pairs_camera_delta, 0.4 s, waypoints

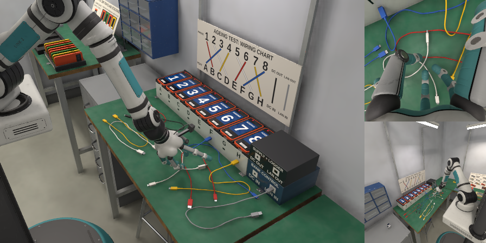R -1 138 1203, 44 57 69, -54 78 -31, 32, tips 0 -24 146, 113 -37 129, 14 19 146, -14 19 147, -111 -36 131. Base. Camera 861, -1 -82 -57

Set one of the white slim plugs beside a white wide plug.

position x=-49 y=+22 z=-24 rotation rx=-14.9 ry=-22.6 rz=-9.9 grip=-2 thumb thumb_x=+0 thumb_y=+2 thumb_z=-1 index index_x=+0 index_y=+0 index_z=+0 middle middle_x=+0 middle_y=-1 middle_z=+0 ring ring_x=+0 ring_y=-1 ring_z=+0 little little_x=-2 little_y=-1 little_z=-2 | base forward=+0 left=+0 turn_left=+0.0
